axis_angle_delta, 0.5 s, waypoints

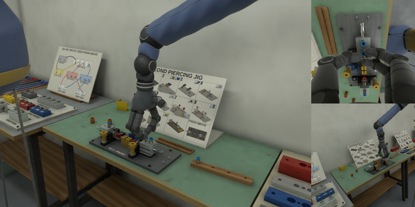R 503 -340 86, -2 -1 -100, -90 43 1, 3, tips 0 -15 158, 15 14 161, -15 8 158. Base. Camera -317 -604 521, 91 25 -34, 27 -96 2

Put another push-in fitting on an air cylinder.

position: 0.0 0.0 -0.6; rotation: 0.05 -0.99 0.10 0.1; gripper: 0.0; thumb: 0.0 0.4 -0.2; index: 0.0 -0.6 -0.3; middle: 0.0 0.0 0.1
